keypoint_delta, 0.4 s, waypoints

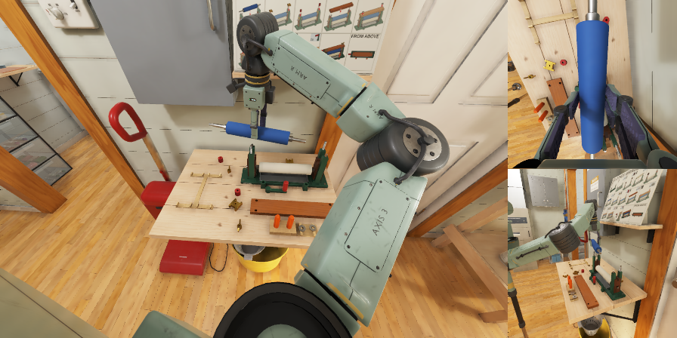R 10 285 493, 0 99 12, 28 -12 95, 43. Base. Head 21 43. Camera 540, 0 69 73, 100 0 0

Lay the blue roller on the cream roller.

R602514511514499512486500495 B500500500 E499499
